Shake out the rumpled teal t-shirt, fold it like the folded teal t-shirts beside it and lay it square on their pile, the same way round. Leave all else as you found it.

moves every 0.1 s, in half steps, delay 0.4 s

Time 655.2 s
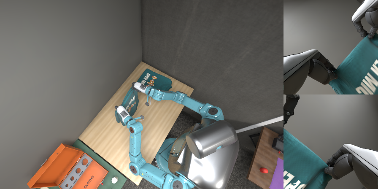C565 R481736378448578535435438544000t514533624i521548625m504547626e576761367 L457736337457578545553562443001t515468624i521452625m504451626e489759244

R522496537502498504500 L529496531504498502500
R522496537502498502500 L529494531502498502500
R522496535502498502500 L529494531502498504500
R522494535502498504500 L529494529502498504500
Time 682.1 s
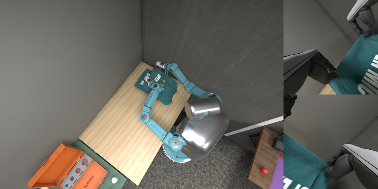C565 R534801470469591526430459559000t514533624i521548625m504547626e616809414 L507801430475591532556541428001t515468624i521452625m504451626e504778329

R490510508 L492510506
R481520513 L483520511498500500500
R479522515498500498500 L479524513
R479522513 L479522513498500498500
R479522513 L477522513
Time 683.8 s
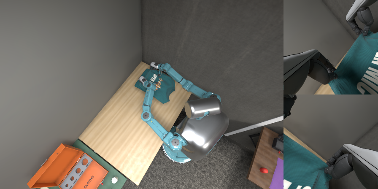C565 R521815478472593523429464560000t514533624i521548625m504547626e610802416 L495815438478593528557536426001t515468624i521452625m504452626e509782333

R486522509 L486522507498500498500
R488522509498500498500 L488522507498500498500
R488520507 L488520507e513492513
R492514504 L492512506
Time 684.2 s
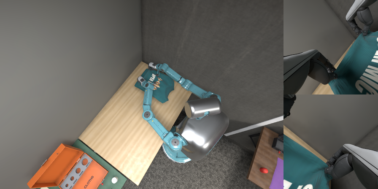C565 R518820481474594523428465560000t514533624i521548625m504547626e606799416 L491820440479594527558535426001t515468624i521452625m504452626e512783335

hold
hold
hold
hold
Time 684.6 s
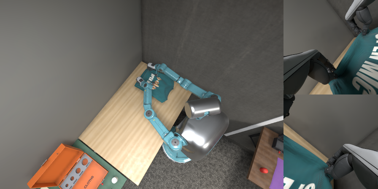C565 R515825482475594521428467561000t514533624i521548625m504547626e602794415 L488825442480594526558533425001t515468624i521452625m504452626e515783338

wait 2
R500500502
R498502504502500502500 L496502502
R494506506504500504500 L492506506504500504500
R490510506508500508500 L488508507508500506500
R488510507508500508500 L486510507510500506500e500502500
R488510507508500508500 L486510507510500506500e500502500
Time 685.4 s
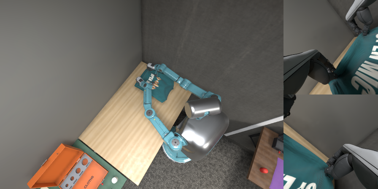C565 R514825483475594521428467561000t514533624i521548625m504547625e602794415 L488825442480594526558533425001t515468624i521452625m504452626e516782338

R488510507508500508500 L486512507510500506500e504506500
R488516507506500508500 L488514507508500506500
R488516509506500506500 L488516505508500506500
R490518508506500504500 L488518505506500506500i496528483
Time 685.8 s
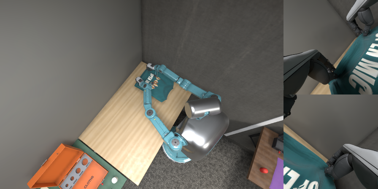C565 R513826484470592525429461559000t514533624i521548625m504547625e601795414 L486827443477592530557538427001t515468624i521452625m504452626e516783338

hold
hold
hold
hold
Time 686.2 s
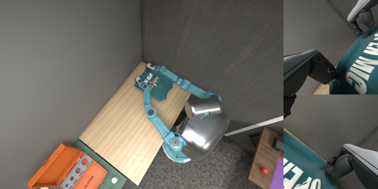C565 R510827485465589530432454557000t514533623i521548625m504547625e600794414 L484827445472589536555546430001t515468624i521452625m504451626e517784339

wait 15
R498508502498500500500 L494506502498500498500
R498500502496500498500 L496498502
R500492502 L496490502496500498500
R500486500498500498500 L498484500496500498500
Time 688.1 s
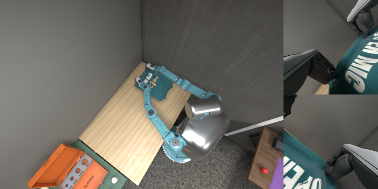C565 R510827486464588531432453556000t514533623i521548625m504547625e599794413 L484827445471588537554547430001t515468624i521452625m504451626e518784339

R502490500498500498500 L500488500
R500496500
hold
hold
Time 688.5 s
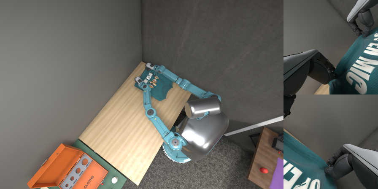C565 R509826486465589529432455557000t514533623i521548625m504547625e600793414 L483826445473589535555545429001t515468624i521452625m504452626e517783339

hold
hold
hold
hold
hold
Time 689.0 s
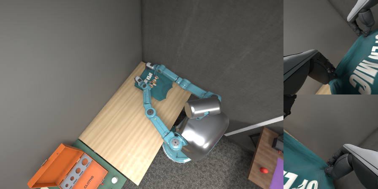C565 R510824486466590528431456558000t514533623i521548625m504547625e599793414 L483825445473590535555544429001t515468624i521452625m504452626e516782339

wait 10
R500502502t506539480i496473484 Lt505458479i496527484
R498502502t504528488i498484491m501495495 L498502500t503469487i498516491m501507494
Rt502508498i499504499m500510500 Lt501490497i500496499m500492498
Rt501495501i500517501m500520502 Lt500504500i500483501m500484500
Rt501492502i500517500m499516500 Lt500507501i500482500m499484500
Rt501489502i500515500m500512499 Lt499510501i499485499m499487500
Rt500495501i500506500m500503499 Lt500505501i500494500m500495500
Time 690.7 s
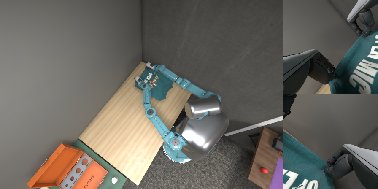C565 R510825486466590529431456558000t514533623i521549625m504548625e599792414 L483825445473590535555544429002t515468624i521452625m505451626e517782339

Rt500499500i500501500 Lt500501500i500499500
Ri500498500 Li500502501m500501500
Li500502500m500501500
hold
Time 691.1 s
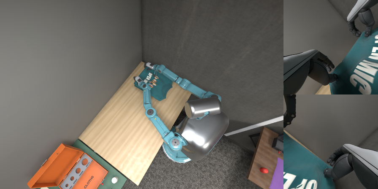C565 R509825486466590529431456558024t515528625i521567625m504567626e599792414 L483825445473590535555544429024t515472624i521433625m504433625e517782339

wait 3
R502488498498500498500 L502488500498500498500
R504476498 L504476498
R504470498498500498500 L504470496496500498500
R506472498496500496500 L504472496494500496500
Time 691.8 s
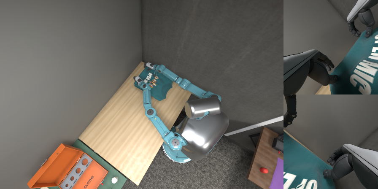C565 R509825486466590529431456558025t515527625i521567625m504567625e599792414 L483825445473590535555544429025t515473624i521433625m504433625e517782339

R506470496494500492500 L506470496492500494500
R508470494492500490500 L510470496490500492500
R510468492490500490500 L512470495490500492500
R512470493490500490500 L512470493488500491500
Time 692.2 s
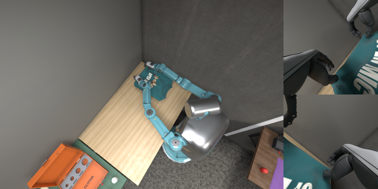C565 R510820485468591527430458558025t515527625i521567625m504567625e600792415 L484820444474591533556541428025t515473624i521433625m504433625e515780338

R512476493490500490500 L512476491488500491500
R514482491489500487500 L514482491486500491500e506472506
R517484489489500487500 L516486491486498489500e508470508
R517484489489500487500 L519484489486498489500e508472508
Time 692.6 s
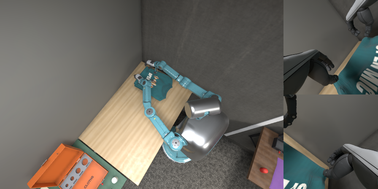C565 R513814484475594522428467561025t515527625i521567625m504567625e599788416 L486814443480594526558533425025t515473624i521433625m504433625e515776339

R517486489489500487500 L519484489486500489500
R517484487489500487500 L517484489486500489500
R519486489491500488500 L519486489486500489500
R516486491491500488500 L516488491488500491500
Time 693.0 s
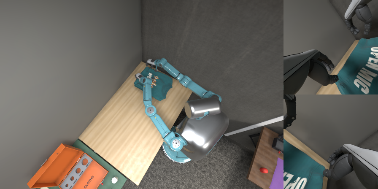C565 R516810482483598514425478563025t515527625i521567625m504567625e599784417 L490810441486598517560522423025t515473624i521433625m504433625e516770340

R510492494 L510492494492500496500
hold
hold
R500500500 L500500500
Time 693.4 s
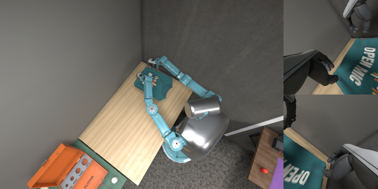C565 R520807479492599507424490564025t515527625i521567625m504567625e598779418 L494807438494600508561510422025t515473624i521433625m504433625e518766342

hold
hold
R500500500 L500500500
R500490500e498482496 L500490500e506496500
R502474498e496462490 L502474500e518486501
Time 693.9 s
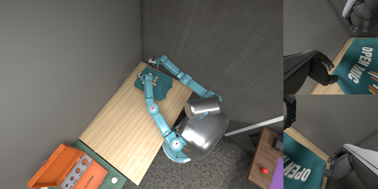C565 R521806478494600505424492564025t515527625i521567625m504567625e598778418 L495806437495600505561507421025t515473624i521433625m504433625e520765343

R502458498e495440484 L502458498502500500500e534468504
R502448498e493420480 L502448498e546452506
R502444502e491406478 L504434496502500502500e532444499
R502454500e493416478 L506438494e518448493
R502458494502500500500e495418480 L502444494502500504500e510454490
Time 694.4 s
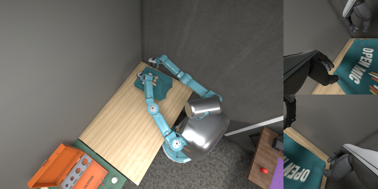C565 R521803478494600505424492564025t515527625i521567625m504567625e598774417 L495803438495600506561507421025t515473624i521433625m504433625e521763343

R502444492504500502500e499408478 L504438494504500504500e510450490
R506426492e505412480 L508426492e511442488
R508428490504500504500e507432486 L508430492504500502500e512444491
R506430494504500504500e509442488 L506430494504500502500e512444491
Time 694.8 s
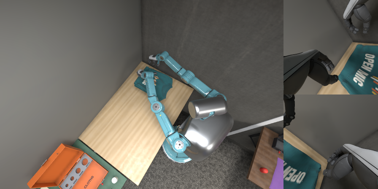C565 R522792478494600505424492564025t515527625i521567625m504567625e596756413 L496790437494600507561509422025t515473624i521433625m504433625e528752343

R506428494504500504500e509442488 L506430494504500502500e512442491
R506428492504500502500e509444488 L506432492502500504500e512442491
R506438492504502502500e508450490 L506440494502500504500e514446493
R504454496e508458492 L504456496e516452495
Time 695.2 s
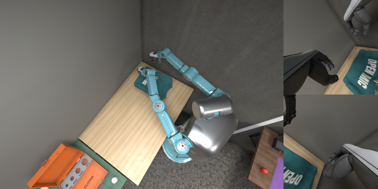C565 R523777476492599507424489564025t515527625i521567625m504567625e597736409 L497774435492599510561513422025t515473624i521433625m504433625e531738340

R502476498502500502500e504476496 L500476498e510474496
hold
L498500502500500500500
hold
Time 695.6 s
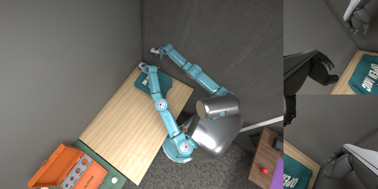C565 R524763475490599509424487564025t515527625i521567625m504567625e599727407 L498761434489599512561516422025t515473624i521433625m504433625e533728339

hold
hold
B496500500
L500500500 B488499500
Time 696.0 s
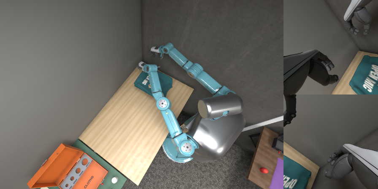C565 R524761475490599510424486564025t515527625i521567625m504567625e599724406 L498759434489599512561516422025t515473624i521433625m504433625e535725339

B476499500
B465498501
B455498501
B447498501
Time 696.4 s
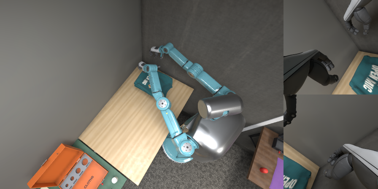C565 R524761475490599510424486564025t515527625i521567625m504567625e600724406 L498759434489599512561516422025t515473624i521433625m504433625e536725339

B442497500
R502498498 B438497500
B437497501
B438497501
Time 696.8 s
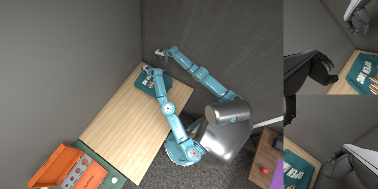C565 R535761465490599510424486564025t515527625i521567625m504567625e610724396 L509758423489599512561516422025t515473624i521433625m504433625e546725328

B442497501
B448497501
B455498500
B464499500
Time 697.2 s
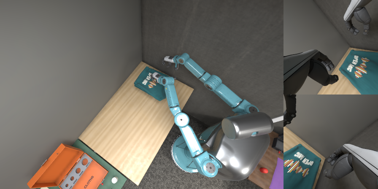C565 R557760443490599510424485564025t515527625i521567625m504567625e635724372 L531758401489599512561516422025t515473624i521433625m504433625e571725304

B475499500
B487499500
hold
hold
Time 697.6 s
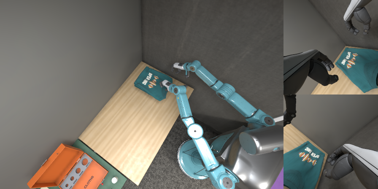C565 R572760428489599510424485563025t515527625i521567625m504567625e647724360 L546758387489599512561516422025t515473624i521433625m504433625e583725292

hold
hold
hold
hold
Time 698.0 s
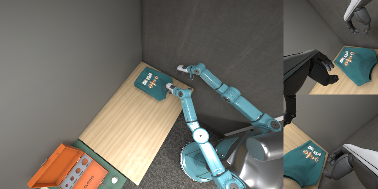C565 R577760423489599510424485563025t515527625i521567625m504567625e652724355 L551758382489599512561516422025t515473624i521433625m504433625e588725287

hold
R500500500 L492512492504502502500
L487526481506504504500e412544458
Re500500500 L483538473506504502500e416540452
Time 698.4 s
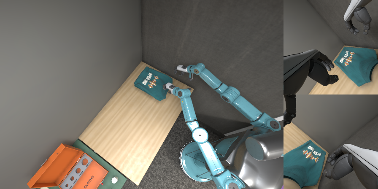C565 R576760424489599510424485563025t515527625i521567625m504567625e652724355 L551758382489599512561516422025t515473624i521433625m504433625e588725287

L485542471506504502500e434540455
Re502508502 L482552465508506504500e432552445
L476562459512508507500e433560437
Re502508502 L472568455512508507500e441560431
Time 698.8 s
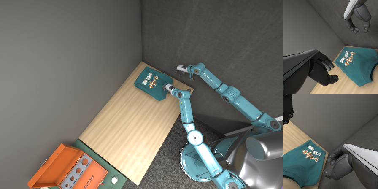C565 R577761424489599510424485563025t515527625i521567625m504567625e652722355 L549761381487598514560519422025t515473624i521433625m504433625e579730283

L474568455512508507500e455562434
Re500508502 L476566457512508507500
L476566455512508507500
L474566455512508507500
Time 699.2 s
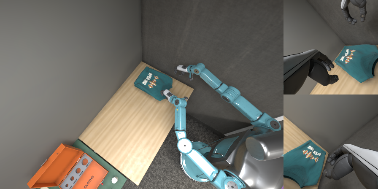C565 R577761424489599510424485563025t515527625i521567625m504567625e652722355 L545772374484597521556526421025t515473624i521433625m504433625e564740271

L474568459512508507500
L475568469514508507500
L477570479514508507500
L475570483514506507500
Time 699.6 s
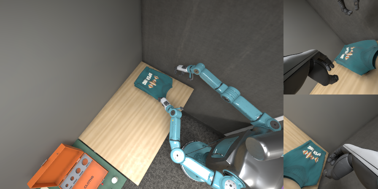C565 R577760424489599510424485563025t515527625i521567625m504567625e652724355 L540786364481593530549536421025t515473624i521433625m504433625e556753257

L475570483516506507500
L477572481516508509500
L477572481516508509500
L477570483516506507500
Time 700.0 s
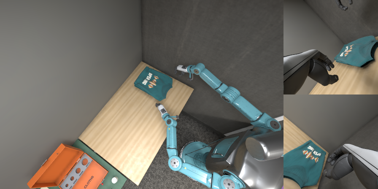C565 R576760424489599510424485563025t515527625i521567625m504567625e652724355 L534800357478589540543546422025t515473624i521433625m504433625e555763246

L481564485512506507500
L488538489
L496512496
hold
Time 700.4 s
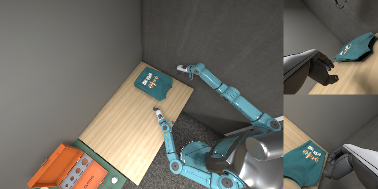C565 R576760424489599510424485563025t515527625i521567625m504567625e652724355 L529815354476582551535557426025t515473624i521433625m504433625e560775241

hold
R498502496t500496500i500504500m500503500e506542510 L506478496496498498500t500504500i500496500m500496500
R501504488t500491500i500509500m500509500e513582519 L512460493492496496500t500510500i500490500m500491500e455460476
R503508484500500502500t500486500i500514500m500514500 L515454487490494494500t500514500i500486500m500486500e451450478
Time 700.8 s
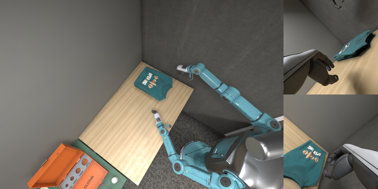C565 R576760424489599510424485563025t515527625i521567625m504567625e652724355 L526824352475579556532561428025t515473624i521433625m504433625e566783241

R505504482t500483500i500517500m500517500 L515454487490494494500t500517500i500483500m500483500e459452482
R503504482t500482500i500517500m500517500 L517456487488496493500t500518500i500483500m500482500e465456486
R501506484502500502500t500482500i500517500m500518500 L517458487488496493500t500518500i500482500m500482500e470458491
R501506486t500482499i500517500m500518500 L515454489488496493500t500518499i500486500m500483500e474458493
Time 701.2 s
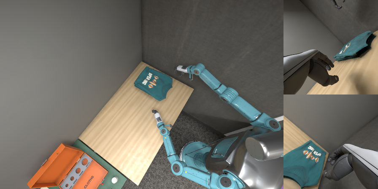C565 R576761423489599510424485563033t515523625i521571625m504570625e653732357 L527820351475581554534559427033t515477625i521429625m504429625e561779238

R503506484t500486498i500513499m500514500 L515454487488496493500t500514498i500490499m500487499
R503506484 L517454487488496493500i500493498
R501506484500500502500i500503499 L515456489488496493500
R501506484 L515456489490496494500
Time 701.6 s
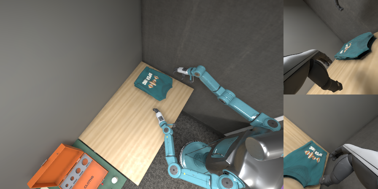C565 R577762419488599511424483563081t515499625i521595626m504595626e656744358 L531809347478586545540550423083t515502625i521404626m504404626e553767235

R503506484 L515454489490496496500i500499500
R503504484502500502500 L515454487488496495500
R501506484 L517454487488496493500
R501504484 L517456489488496493500e490464506
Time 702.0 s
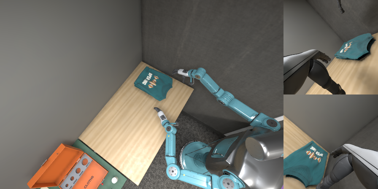C565 R577763416487598512424483563096t515488623i521605624m504606626e657748358 L534801345480590538544543421096t515512623i521395624m504394625e550762234

R501504484 L515456489488496493500
R503504484500500502500 L515454489490496494500
R503506484 L515454489490494494500
R503506486502500502500e514514505 L515456489488494495500
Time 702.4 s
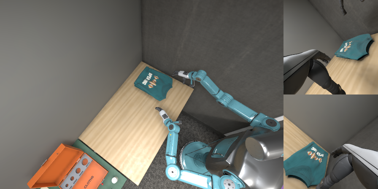C565 R578764412486598512425481563096t515488623i521606624m504606626e658753357 L538791342483594530548535420096t515512623i521394624m504394625e547756235

R501506486e516510507 L515458489488496495500
R500504490 L510474492
hold
hold
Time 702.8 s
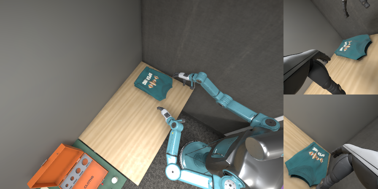C565 R578765409485598513425480563096t515488623i521606624m504606626e659757357 L541782339486596522552526419096t515512623i521394624m504394625e546749236

hold
hold
L500500500
hold
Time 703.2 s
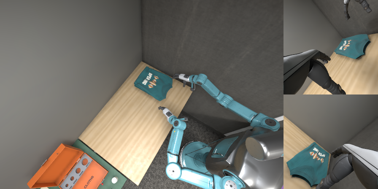C565 R578766407484598513425479563096t515488623i521606624m504606626e661758358 L543776337488598517554521419096t515512623i521394624m504394625e546745238

hold
hold
hold
hold
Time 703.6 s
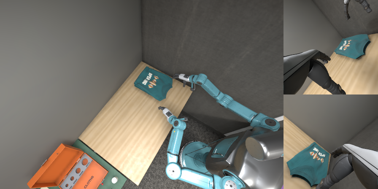C565 R578766407484598513425479563096t515488623i521606624m504606626e661758358 L543776337488598517554521419096t515512623i521394624m504394625e546745238

hold
hold
hold
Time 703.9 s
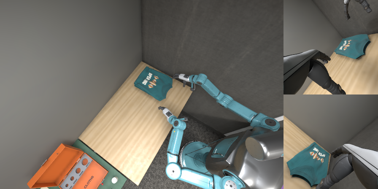C565 R578766407484598513425479563096t515488623i521606624m504606626e661758358 L543776337488598517554521419096t515512623i521394624m504394625e546745238

hold
hold
hold
hold
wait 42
done
